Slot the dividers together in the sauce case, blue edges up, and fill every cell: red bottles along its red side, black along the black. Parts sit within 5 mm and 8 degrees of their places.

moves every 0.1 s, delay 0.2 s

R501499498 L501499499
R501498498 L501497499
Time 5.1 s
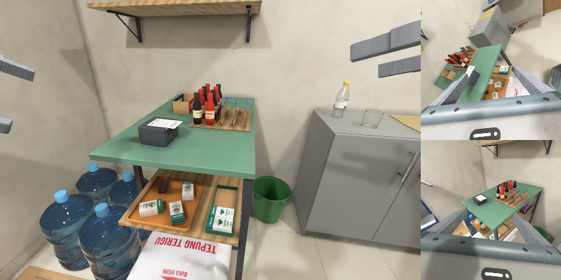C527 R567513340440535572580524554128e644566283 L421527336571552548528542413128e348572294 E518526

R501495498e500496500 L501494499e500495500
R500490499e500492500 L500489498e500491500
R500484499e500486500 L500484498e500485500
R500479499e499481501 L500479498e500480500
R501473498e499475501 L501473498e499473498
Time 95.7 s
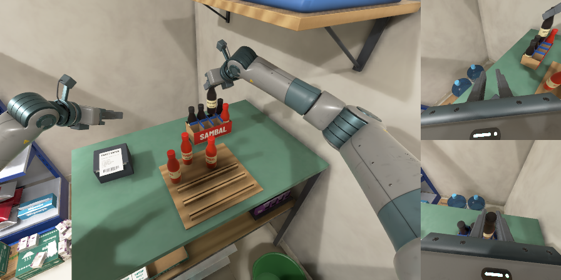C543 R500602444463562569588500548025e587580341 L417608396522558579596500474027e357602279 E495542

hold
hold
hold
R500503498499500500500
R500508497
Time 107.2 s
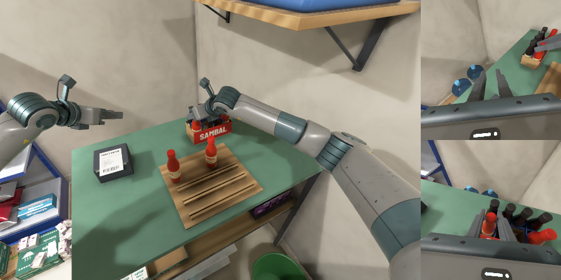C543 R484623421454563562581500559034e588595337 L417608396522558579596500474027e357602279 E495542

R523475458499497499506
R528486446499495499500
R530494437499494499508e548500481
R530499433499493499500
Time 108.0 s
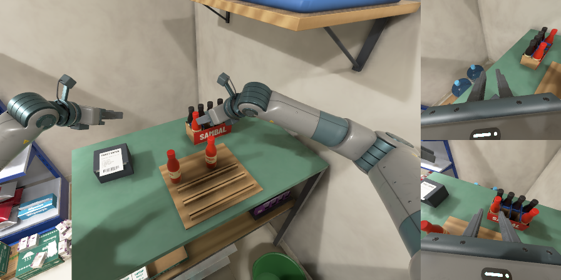C543 R498612392449564558575500566043e612592328 L417608397522558579596500474027e357602279 E495542

R519505459e528499482
R511503476
R505502488
hold
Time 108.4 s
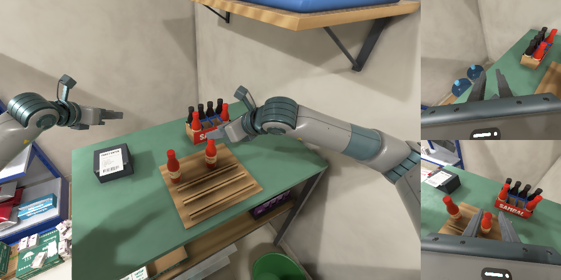C543 R506613375447565555571500570043e622592322 L416608397522558579596500474027e357602280 E495542

hold
hold
R496506502500499500500
R492513506
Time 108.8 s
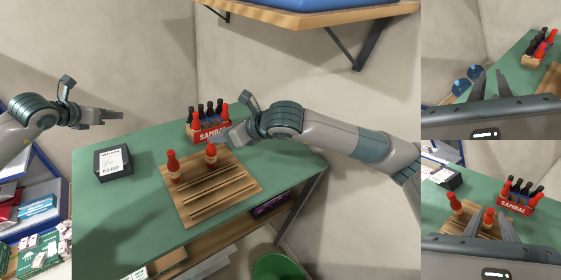C543 R506613374447565554571500570043e623592321 L417608397522558579596500474027e357602280 E495542

R488520511
R486523513
R485522514
R486520513
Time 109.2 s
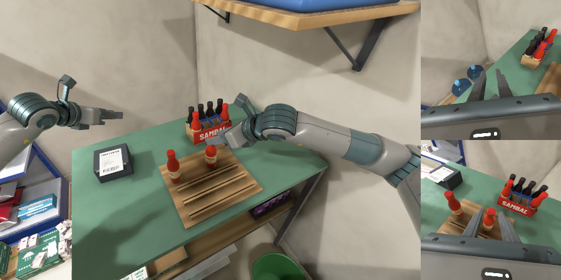C543 R503619377446565553570500571043e620596322 L416608397522558579596500474027e357602280 E495542

R488517511
R490514509
R494508506
R497504503500500501460
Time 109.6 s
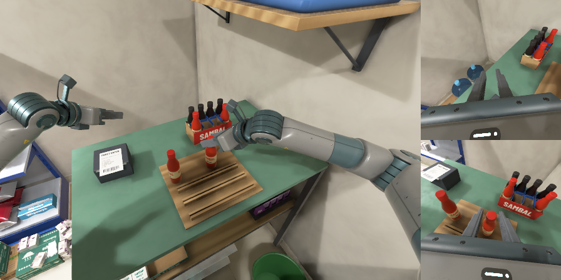C543 R499625381446565553570500571043e615600323 L417608397522558579596500474027e357602280 E495542

R499501500500500501460
R500500499500500500468
hold
R501498499
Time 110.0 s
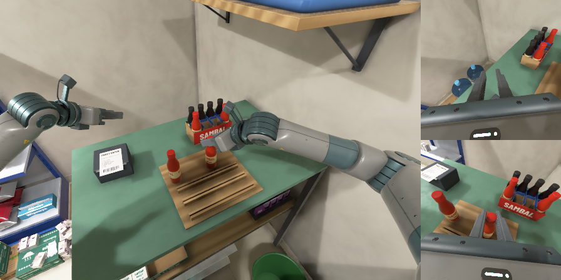C543 R498626382446565553570500571025e614601324 L417608397522558579596500474027e357602280 E495542

R501489501
R502477505500501500500
R504461519501504501500e495476513
R507450534501507500500
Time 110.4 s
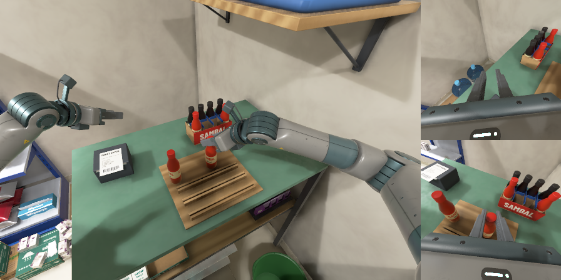C543 R498623383446565553571500571025e614599324 L417608397522558579596500474027e357602279 E495542

R510445547501509500500
R511446554500510500500
R504458562500510501500
R495473568501508501500
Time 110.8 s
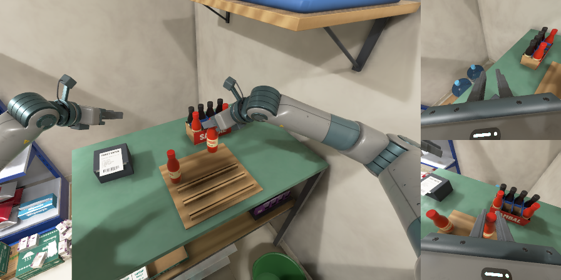C543 R501607398452565558577500564025e611589330 L417608397522558579596500474027e357602279 E495542

R486487570501506500500
R481495566501504500500
R482498552
R487499536
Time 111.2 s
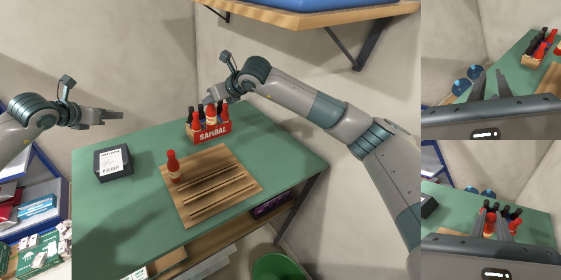C543 R497602418455565561581501559025e599584337 L417608396521558579597500474027e357602279 E495542

R493499520
Re492497503
hold
hold
